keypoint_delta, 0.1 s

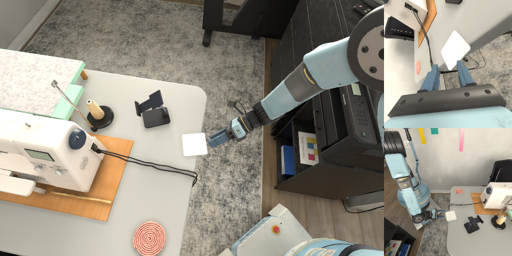R 93 708 312, -80 53 -28, 21 68 70, 43. Camera 753, 1 89 46, 100 -2 0

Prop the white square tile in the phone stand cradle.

R516518500488473507485479487
